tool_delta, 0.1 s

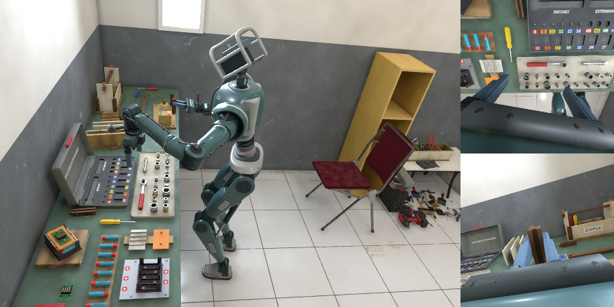R -238 960 1937, -96 -20 -17, -17 0 99, 23. L -312 870 1205, 0 100 0, 12 0 99, 110. Base. Camera 1143, 6 56 83, 99 -11 0

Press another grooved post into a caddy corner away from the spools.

R479500495500500500477 L500500500 B500500500
